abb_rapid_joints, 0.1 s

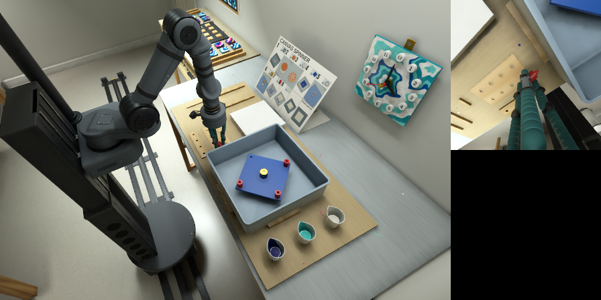R joints 28 -33 38 138 -9 4 8, 455 -50 882, 1 -1 -100, 8 -100 1, 25. Torso joints 826. Base. Camera 228 -768 1737, 21 60 -77, 90 -43 -9
MoveAbsJ [27.6,-33.1,38.0,138.3,-8.6,3.9,7.8], vmax, fine, tool0;
g_MoveTo 25.4;
Set_torso [825.6];
Set_base [0.0,0.0,0.0];

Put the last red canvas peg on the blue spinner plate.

MoveAbsJ [28.2,-43.3,36.8,137.9,-19.3,5.8,19.5], vmax, fine, tool0;
g_MoveTo 20.7;
Set_torso [824.3];
Set_base [0.0,0.1,0.0];
